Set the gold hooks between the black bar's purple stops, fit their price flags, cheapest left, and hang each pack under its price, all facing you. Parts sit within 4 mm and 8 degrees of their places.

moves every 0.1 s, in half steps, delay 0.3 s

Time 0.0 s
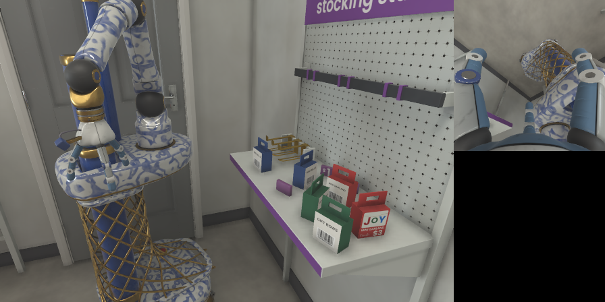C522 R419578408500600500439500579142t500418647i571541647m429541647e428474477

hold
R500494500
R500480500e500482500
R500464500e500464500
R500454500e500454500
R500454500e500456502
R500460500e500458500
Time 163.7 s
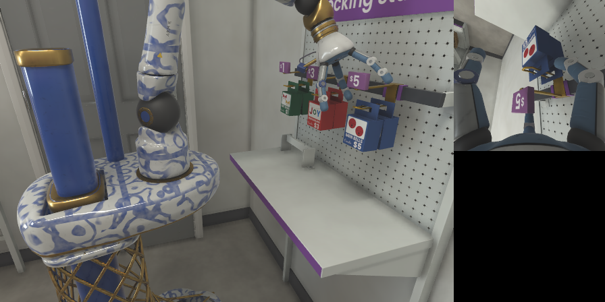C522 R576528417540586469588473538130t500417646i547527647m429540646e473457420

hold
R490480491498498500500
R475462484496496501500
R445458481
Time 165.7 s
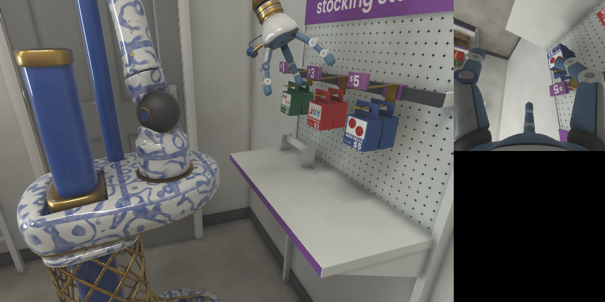C522 R543518413540586468589473537130t500417646i547527647m429540646e437459437

hold
hold
hold
hold
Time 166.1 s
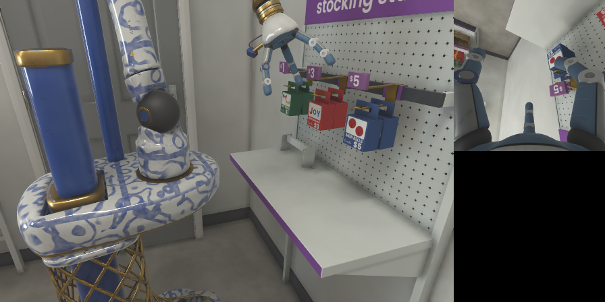C522 R543518413540586468589473537130t500417646i547527647m429540646e437459437

done
